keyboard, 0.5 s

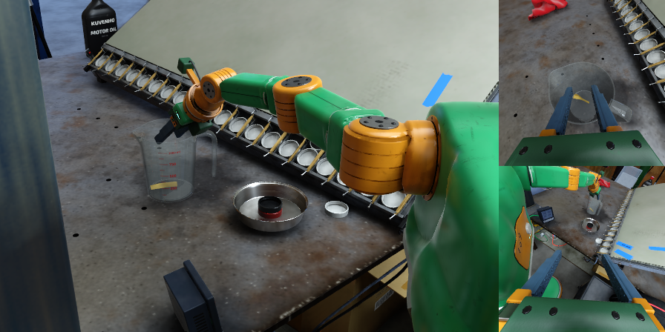R 425 313 714, -72 60 34, 35 -12 93, 80. L -155 504 1053, -48 68 55, 75 0 67, 37. Camera 640, 1 48 88, 100 -2 0

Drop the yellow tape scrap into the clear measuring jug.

L> d11 r38 s12 z33
